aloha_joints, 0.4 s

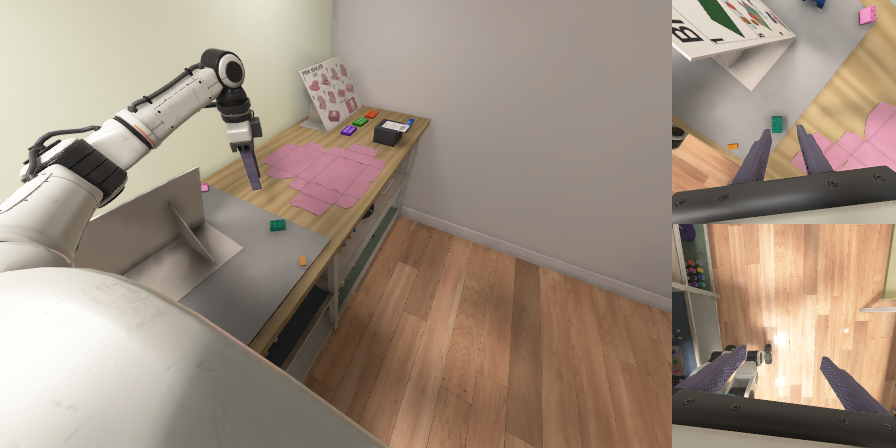R joints 115 79 -87 120 -71 111 -126, 330 -362 307, 0 0 -100, -16 -99 0, 128. L joints 67 61 -49 73 73 -106 -40, 497 498 184, 0 0 -100, 71 71 0, 44. Torso joints 393. Base. Head 30 46. Camera 140 40 563, 60 35 -72, 50 -87 0
[1.172, 1.068, -0.860, 1.270, 1.273, -1.844, -0.690, 0.34, 2.009, 1.384, -1.519, 2.096, -1.242, 1.942, -2.200, 1.00, 0.393, 0.000, 0.000, 0.000, 0.522, 0.801]

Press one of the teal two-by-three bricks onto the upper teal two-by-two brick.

[1.018, 1.032, -0.881, 1.344, 1.257, -1.694, -0.694, 0.34, 2.009, 1.384, -1.519, 2.096, -1.242, 1.942, -2.200, 1.00, 0.393, 0.000, 0.000, 0.000, 0.520, 0.801]
